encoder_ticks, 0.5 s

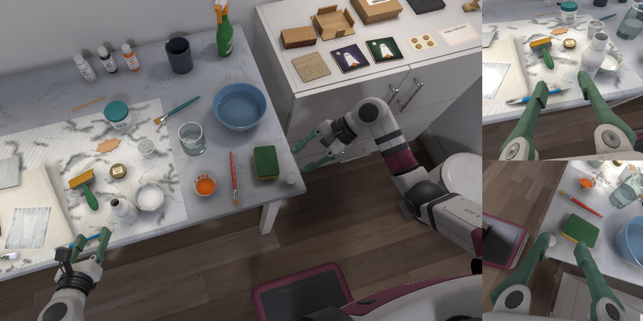R joints 32 8 75 -124 98 -79, 462 -20 94, -4 71 -70, 99 11 4, 44. L joints -15 60 65 -39 35 -76, 414 547 79, 85 -16 -51, -5 -97 22, 52. Torso joints 701. Camera 169 231 868, 39 -11 -91, -28 -96 -1
2417,2138,2903,634,3167,1149,44,1876,2733,2789,1604,2443,1184,52,701

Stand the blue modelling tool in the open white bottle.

2417,2137,2902,633,3166,1148,44,1950,2803,2738,1319,2503,1655,24,701
